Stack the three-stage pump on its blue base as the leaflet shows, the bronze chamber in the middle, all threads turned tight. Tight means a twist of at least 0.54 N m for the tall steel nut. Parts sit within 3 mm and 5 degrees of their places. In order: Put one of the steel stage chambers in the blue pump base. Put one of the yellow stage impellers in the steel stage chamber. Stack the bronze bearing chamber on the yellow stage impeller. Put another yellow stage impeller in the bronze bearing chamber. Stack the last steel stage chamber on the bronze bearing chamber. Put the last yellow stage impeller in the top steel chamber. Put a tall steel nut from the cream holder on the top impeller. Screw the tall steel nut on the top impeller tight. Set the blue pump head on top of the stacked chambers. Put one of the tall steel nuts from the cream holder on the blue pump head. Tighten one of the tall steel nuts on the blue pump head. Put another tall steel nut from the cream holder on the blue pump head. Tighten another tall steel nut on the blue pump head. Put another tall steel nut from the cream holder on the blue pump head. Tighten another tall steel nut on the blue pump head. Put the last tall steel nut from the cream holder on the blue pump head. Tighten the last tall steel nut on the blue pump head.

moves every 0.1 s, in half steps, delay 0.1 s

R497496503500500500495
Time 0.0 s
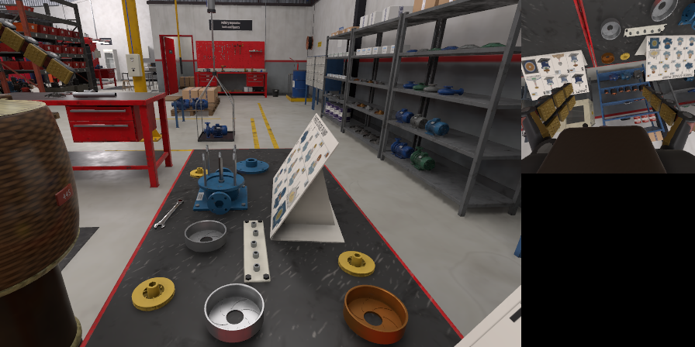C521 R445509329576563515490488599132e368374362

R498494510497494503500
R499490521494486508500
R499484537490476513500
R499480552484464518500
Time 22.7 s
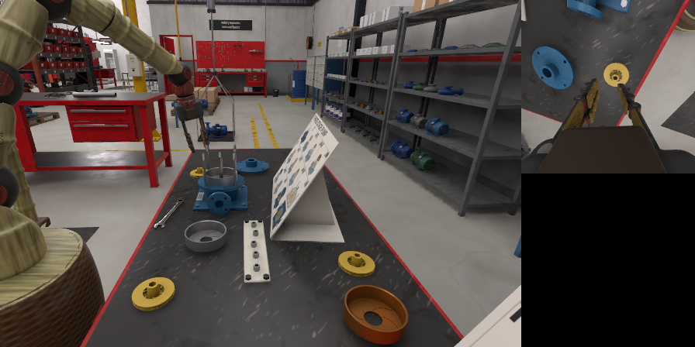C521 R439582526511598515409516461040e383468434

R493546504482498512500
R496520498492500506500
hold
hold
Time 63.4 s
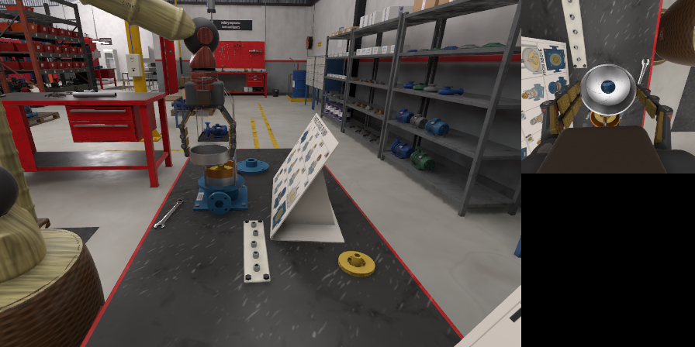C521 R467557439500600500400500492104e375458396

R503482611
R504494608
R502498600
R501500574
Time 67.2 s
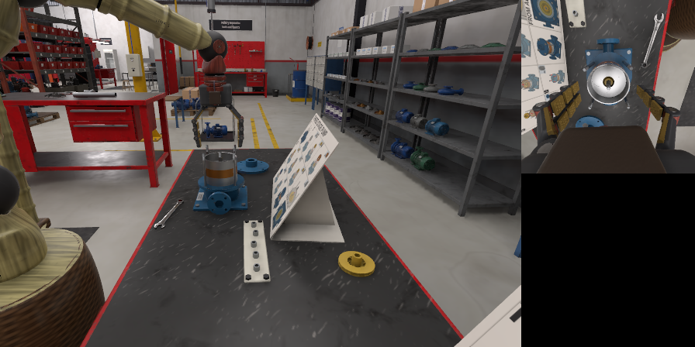C521 R469560469503600502400503491114e386463410

R512476392517482460500
R514484388513482456460
R514496388507482455460
R515500386501484458460
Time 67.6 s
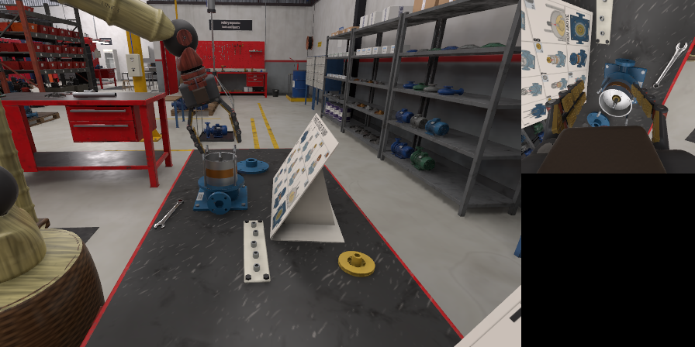C521 R472556447530594516408533480091e366457393

R515506386494486464460
R515510386486486470462
R514518388479488478500
R515522386476488483500
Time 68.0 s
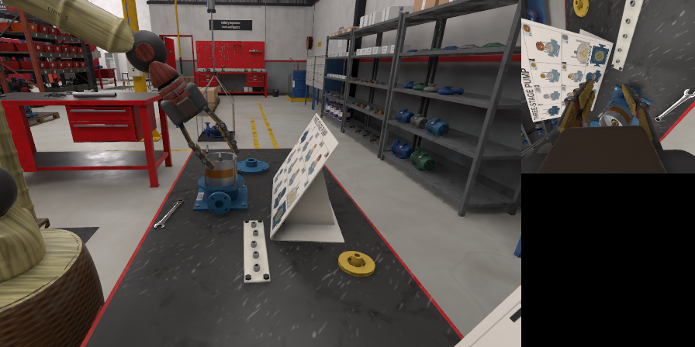C521 R476558424550585517421553468055e350458386

R526526390473486489500
R541530399472484492500
R564534414472484494500
R581536431476484496500
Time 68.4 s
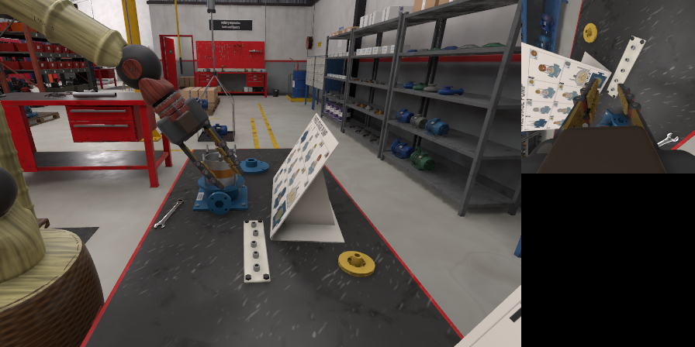C521 R483563403556583509430552450040e351459387

R595534448479486497500
R600530462482486497500
R603528475483486498500
R607528482486486501500
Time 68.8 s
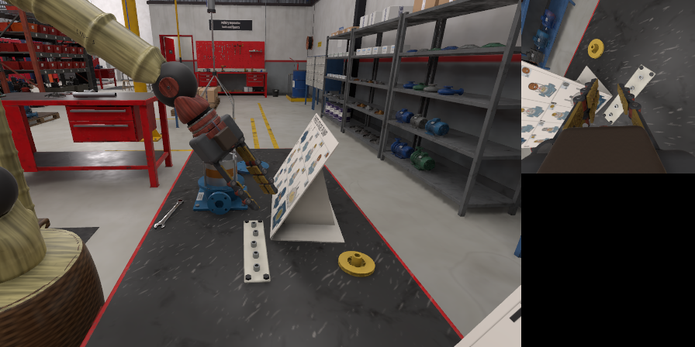C521 R506571393556583503438544435040e377461388

R608528486487486506500
R606528488489484512500
R605528489490484519500
R600528490490484526500
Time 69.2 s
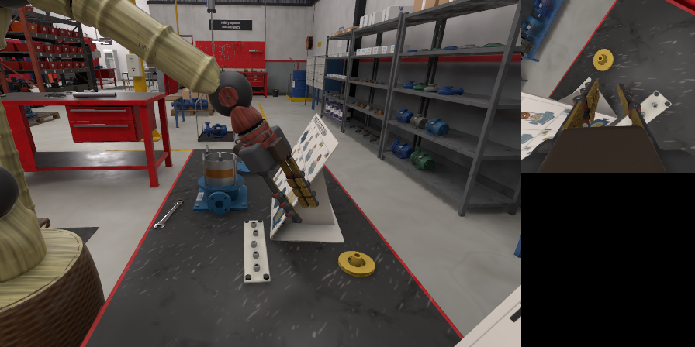C521 R526577391549587502443534426040e395467388

R590524490491484530500
R580522491493486529500
R573524492494488528500
R559530493496488527500
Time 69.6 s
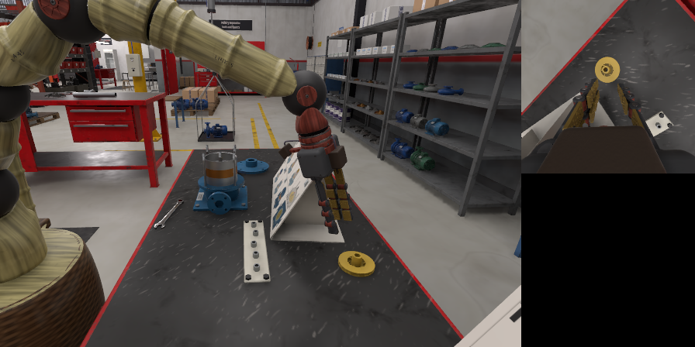C521 R545582390528596501446517418040e422480388

R549538493497490528500
R540538495497492528500
R524540498500496526500
R507534499501498520500
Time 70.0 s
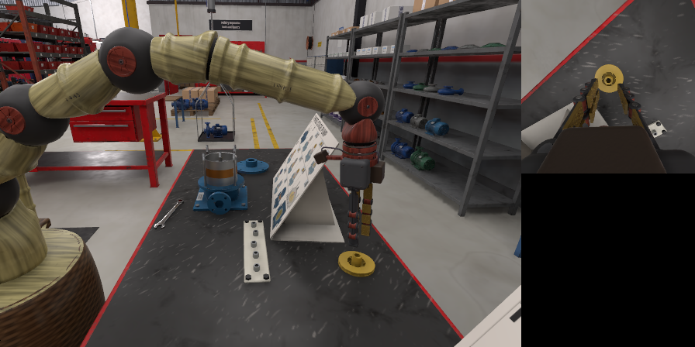C521 R556590389507600500449503414040e445501388

R497516500
R496500501
Re511538501
Re514540501
